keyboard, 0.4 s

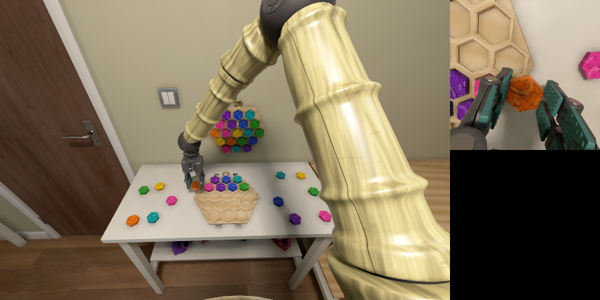R -135 586 541, -1 100 1, -99 -1 11, 43. Base. Head -13 36. Camera 660, 0 59 81, 100 0 0

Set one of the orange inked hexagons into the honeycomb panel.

> d25 f8 s25 q7 x8
